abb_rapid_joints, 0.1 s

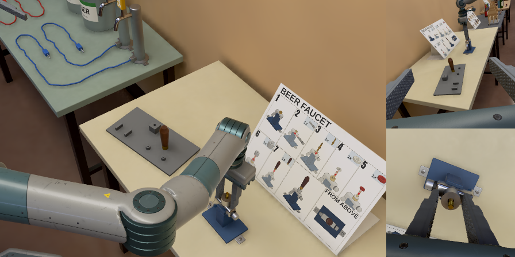R joints 90 53 -103 81 -88 77 -165, 662 -439 121, 0 0 -100, -22 98 0, 40. L joints -22 50 43 125 129 -69 122, 408 357 329, 43 -89 -16, -90 -42 -9, 128. Torso joints 805. Base. Camera 143 -991 1209, 40 55 -73, 81 -59 0
T_ROB_R: MoveAbsJ [90.2,53.2,-102.9,81.3,-88.3,77.3,-164.6], vmax, fine, tool0;
T_ROB_R: g_MoveTo 39.7;
T_ROB_L: MoveAbsJ [-21.9,49.9,42.8,124.6,129.4,-69.1,122.3], vmax, fine, tool0;
T_ROB_L: g_MoveTo 128.0;
Set_torso [805.0];
Set_base [0.0,0.0,0.0];

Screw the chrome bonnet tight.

T_ROB_R: MoveAbsJ [90.7,53.1,-103.8,81.2,-87.9,77.0,-154.1], vmax, fine, tool0;
T_ROB_R: g_MoveTo 22.7;
